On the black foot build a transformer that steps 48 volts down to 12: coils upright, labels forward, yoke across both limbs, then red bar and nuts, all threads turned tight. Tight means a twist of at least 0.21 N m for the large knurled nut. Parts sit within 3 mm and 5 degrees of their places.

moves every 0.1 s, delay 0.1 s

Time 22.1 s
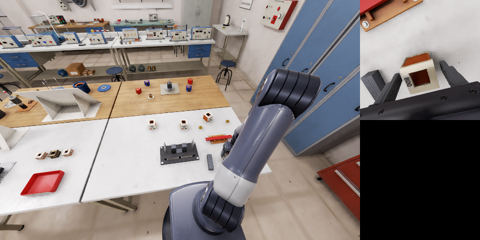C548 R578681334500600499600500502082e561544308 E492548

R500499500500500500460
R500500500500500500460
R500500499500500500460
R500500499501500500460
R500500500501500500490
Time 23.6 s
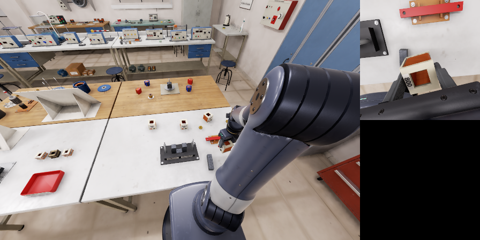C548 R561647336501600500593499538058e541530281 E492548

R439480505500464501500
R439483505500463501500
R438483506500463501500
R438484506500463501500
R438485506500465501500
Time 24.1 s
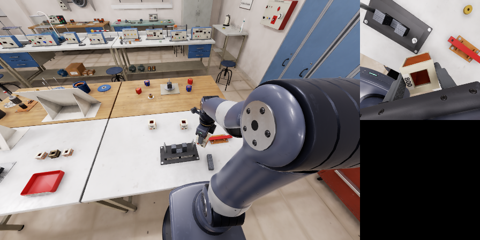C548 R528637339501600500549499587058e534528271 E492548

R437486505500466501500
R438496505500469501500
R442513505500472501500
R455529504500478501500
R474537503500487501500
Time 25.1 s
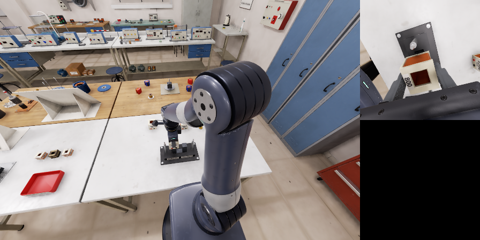C548 R491651341501600501486499599058e520533289 E492548

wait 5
R501502500
R501505500
R501506499
R500507499
R500508500
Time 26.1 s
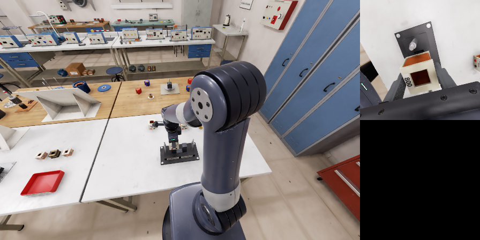C548 R491653341501600501486499599058e519533291 E492548

R501510500
R501514500
R501518500
R500520500
R501521500
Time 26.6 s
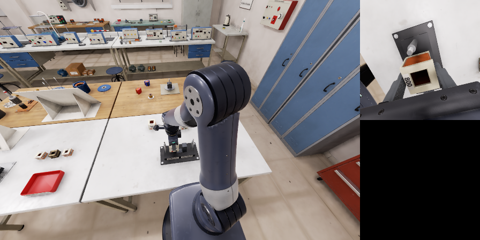C548 R491661342501600500486500599058e516536296 E492548

R501520500
R501518500
R500512500
R500507500
hold
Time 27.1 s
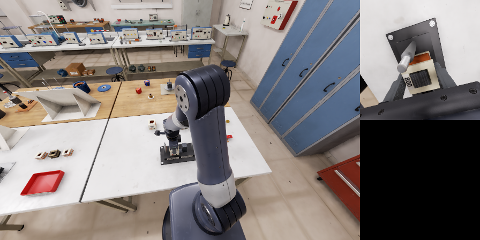C548 R491671342501600500486500599058e512540304 E492548

R501501500
hold
hold
R501499500500500500500
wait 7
R501500500500500500512
hold
hold
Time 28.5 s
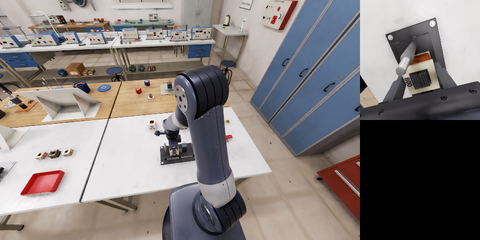C548 R490671342501600500486500599062e512541304 E492548

R501499499
R501498499
R500494499501500500500
R501486500
R503473503500499501500
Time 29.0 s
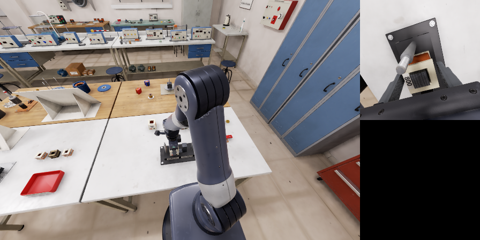C549 R490670342501600501486500599070e512540303 E492548

R509465509500499501512
R522475523500497500500
R534488538500495500500
R540498546499494500500
R541502547500493500500
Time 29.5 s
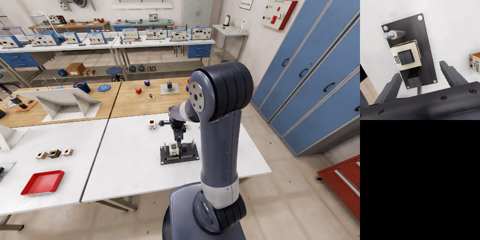C548 R499658352500600501481499598082e520536300 E492548

R541503547500492500500
R541503547500492500500
R540503546500492500500
R542503547501491500500
R541503546501491499500
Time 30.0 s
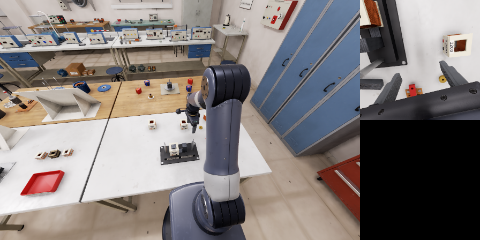C549 R521659377500600500467500595082e528544315 E492548

R540503546501492499500
R541504547500492500500
R540504546500492500500
R540503546501493500500
R539504544501494500500
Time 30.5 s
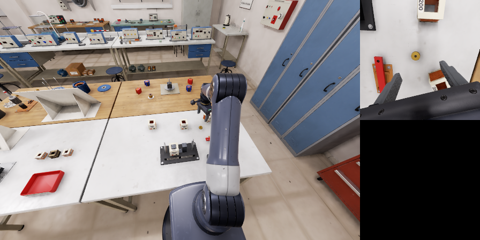C549 R543661403500600499453501588082e539558332 E492548

R534512538500495500500
R526520529501496500500
R514521516
R504515504501499499500
R500508500
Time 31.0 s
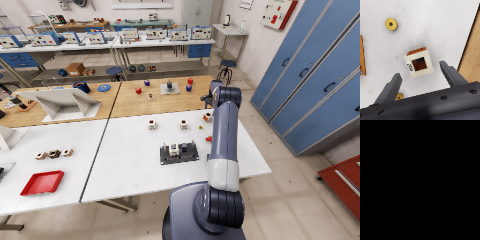C549 R559668421499600500445500584082e547578344 E492548

hold
hold
hold
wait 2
R499499498
R499498498
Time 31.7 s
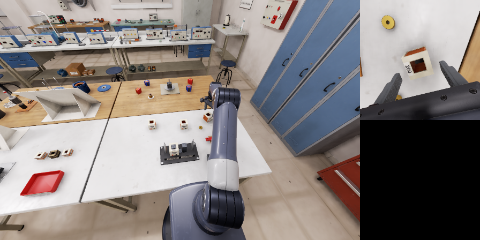C549 R559671421500600500445500583082e547579344 E492548

hold
hold
R500500499
R499504497500499501500
R498509495
R498515496500499500500
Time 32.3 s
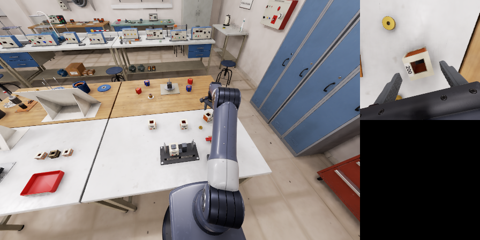C549 R558671421500600500444500583082e547578344 E492548

R499518498
R500516499
R500512499
R500506499
R500501499
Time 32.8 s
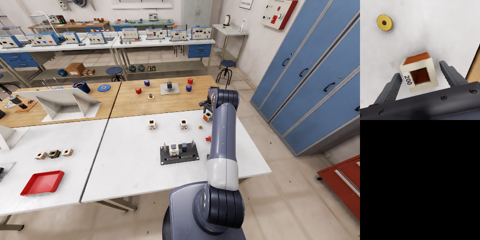C549 R558679420500600500444500583082e547582346 E492548

hold
hold
R500499499500500500460
R500499499500500500460
R500499499500500500460
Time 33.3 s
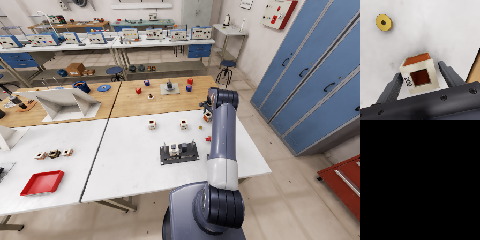C549 R558680420500600500444500583072e547582346 E492548

R500499499500500500460
R500499499500500500460
R500499499500500500490
R500498499500500500490
R500493499500500500490
R500484498
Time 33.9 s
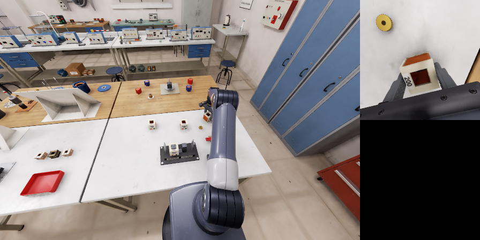C549 R558680419500600500444500583058e547582346 E492548

R496471492500501500500
R489462483500503500500
R480463470500505500500
R473468459500506500500
R469471454500507500500
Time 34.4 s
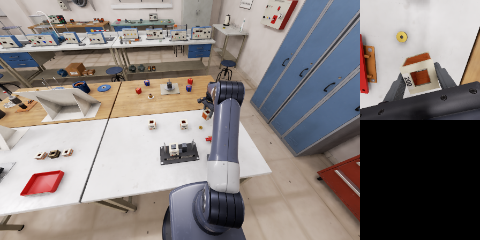C549 R551664410500600500448500586058e544568338 E492548

R469473453500508500500
R470473453500508500500
R470473453500509500500
R469473452499509501500
R468473452499509501500
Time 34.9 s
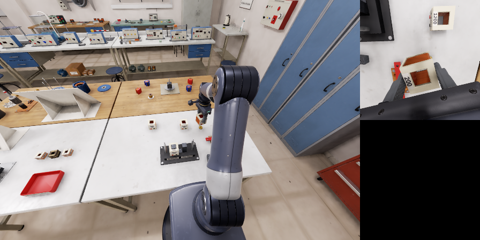C549 R535650385500600501462499593058e535545317 E492548

R469473453500509500500
R470473453500509500500
R469473452500509500500
R468478452500508500500
R470495454499507501500
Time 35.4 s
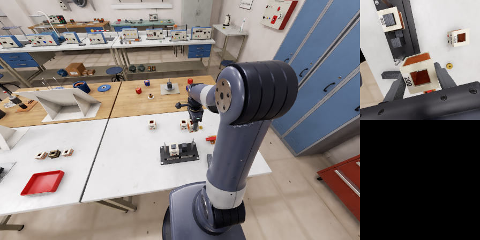C548 R517636359500600502478498598058e530532291 E492548

R473513458499506501500
R482527472
R491533486500502500500
R497527496
R500517499
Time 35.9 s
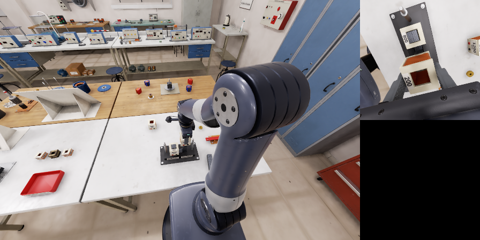C548 R507647344500600501486499599058e528530284 E492548

R501508499
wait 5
R501499500
hold
R501499500
hold
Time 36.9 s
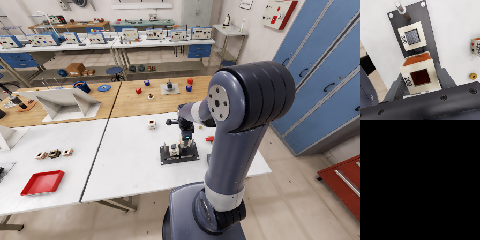C548 R507651344500600502486498599058e526531288 E492548

hold
R501502500
R501505500
R500506500
R500507500
R501508500
R501510500
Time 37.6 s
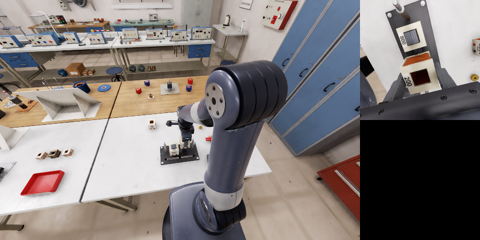C548 R507654344500600501486498599058e525532290 E492548

R500514500
R501519500500500500500
R501521500
R501521500
R500520500
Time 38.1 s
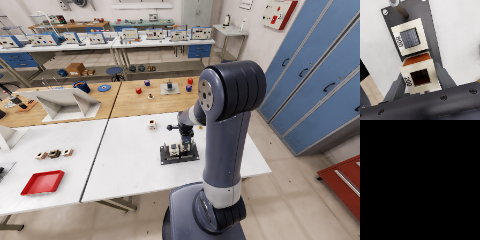C548 R507662344499600501486499599058e523535298 E492548

R500517500
R501512500
R501506500
hold
hold
